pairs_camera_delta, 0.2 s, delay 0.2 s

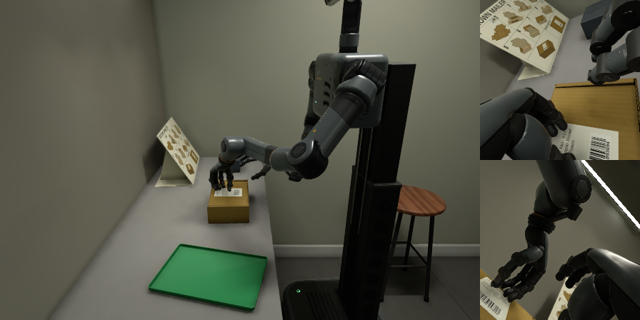R 37 44 1304, -80 50 33, -59 -73 -33, 69, tips 17 4 124, 27 90 125, 6 90 125, -16 89 121. L -62 112 1266, 13 95 29, 66 14 -74, 33, tips 17 -23 124, 26 -72 125, 6 -74 126, -15 -71 121. Base. Camera 1462, -2 -94 -35

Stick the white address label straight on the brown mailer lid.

R: position x=-10 y=-61 z=+49 rotation rx=+0.2 ry=+0.1 rz=+0.3 grip=+3 thumb thumb_x=+0 thumb_y=-2 thumb_z=+0 index index_x=+0 index_y=+1 index_z=+0 middle middle_x=+0 middle_y=+2 middle_z=+0 ring ring_x=+0 ring_y=+2 ring_z=+0 | L: position x=+3 y=-2 z=-5 rotation rx=+0.2 ry=+0.0 rz=+0.0 grip=-2 thumb thumb_x=+0 thumb_y=+0 thumb_z=+0 index index_x=+0 index_y=+1 index_z=+0 middle middle_x=+0 middle_y=+3 middle_z=-1 ring ring_x=+0 ring_y=+0 ring_z=+0
